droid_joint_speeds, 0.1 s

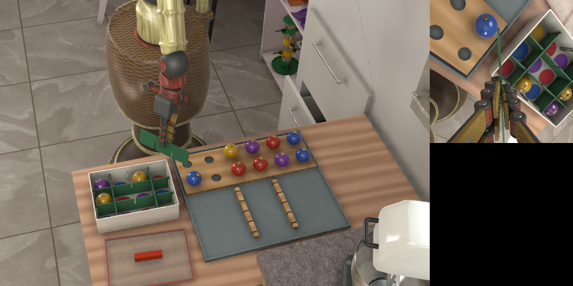R joints 16 16 16 121 -25 21 -28, 479 -173 154, 8 -18 -98, 55 -81 20, 2. Torso joints 203. Base. Camera 1717 -641 1557, -61 31 -73, 43 90 3

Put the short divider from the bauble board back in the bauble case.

[0.26, 0.27, -0.18, -0.34, 0.89, 0.57, -0.74, 1.00, 0.000, 0.000, 0.000, 0.00]
